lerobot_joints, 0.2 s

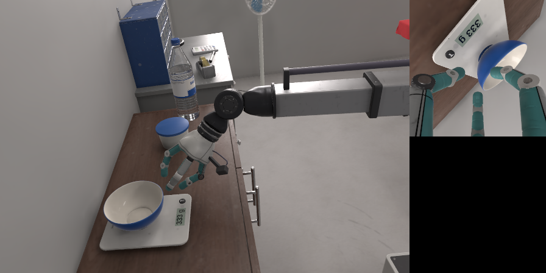R joints -82 182 182 22 -50 -33, 109 964 895, -20 68 -71, -22 68 70, 47, tips 0 -31 146, 27 15 147, -27 16 147. Torso joints 590. Camera -517 821 1419, 84 6 -54, -2 -99 -13
{"j1.pos": -82.3, "j2.pos": 182.3, "j3.pos": 182.3, "j4.pos": 22.0, "j5.pos": -50.0, "j6.pos": -33.2, "grip.pos": 33, "thumb_x.pos": 0.0, "thumb_y.pos": -31.2, "thumb_z.pos": 146.5, "index_x.pos": 27.0, "index_y.pos": 15.3, "index_z.pos": 146.9, "middle_x.pos": -27.3, "middle_y.pos": 15.8, "middle_z.pos": 146.9, "t1.pos": 590.0}

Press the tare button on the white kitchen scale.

{"j1.pos": -82.7, "j2.pos": 187.4, "j3.pos": 187.4, "j4.pos": 19.2, "j5.pos": -52.8, "j6.pos": -30.8, "grip.pos": 26, "thumb_x.pos": 0.0, "thumb_y.pos": -25.7, "thumb_z.pos": 146.4, "index_x.pos": 21.5, "index_y.pos": 12.3, "index_z.pos": 146.9, "middle_x.pos": -21.7, "middle_y.pos": 12.3, "middle_z.pos": 146.9, "t1.pos": 590.0}
